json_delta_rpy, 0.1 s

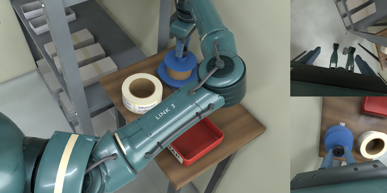R 532 -382 117, 0 0 -100, -92 39 0, 32. L 388 152 268, 0 0 -100, 0 -100 0, 110. Base. Camera -138 -362 712, 62 9 -78, 15 -99 1

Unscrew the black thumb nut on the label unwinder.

{"right": {"position": {"x": -0.1, "y": 0.1, "z": 0.0}, "rotation": {"roll": -0.4, "pitch": -0.2, "yaw": 12.9}, "grip": 0.01}}
